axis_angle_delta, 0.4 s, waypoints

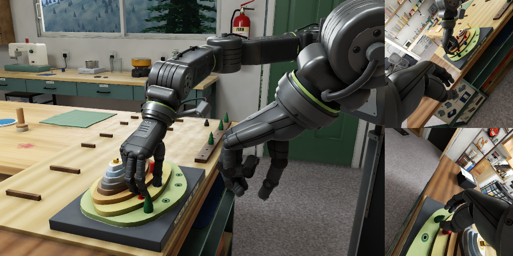R 618 131 97, -2 1 -100, 71 71 0, 26, tips 12 20 105, 20 59 105, 5 59 105, -8 34 54, -18 34 48. L 510 330 183, 0 0 -100, -72 70 0, 15, tips 13 -25 105, 20 -54 105, 6 -53 106, -8 -34 56, -18 -33 50. Base. Camera 663 649 366, -22 -93 -30, -97 23 1

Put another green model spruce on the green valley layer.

right position: -8.0 -13.2 2.1; rotation: -0.04 -0.07 1.00 5.2; gripper: 2.8; thumb: 0.0 -0.1 0.0; index: 0.0 0.1 0.0; middle: 0.0 0.1 0.0; ring: 0.0 0.0 0.0; little: 0.0 0.0 0.2
left position: 0.0 0.0 0.0; rotation: 0.99 -0.08 0.08 0.1; gripper: 1.5; thumb: 0.0 0.0 0.0; index: 0.0 0.1 0.0; middle: 0.0 0.0 0.0; ring: 0.0 0.0 0.0; little: 0.0 0.0 0.0
base: 0.0 0.0 0.0
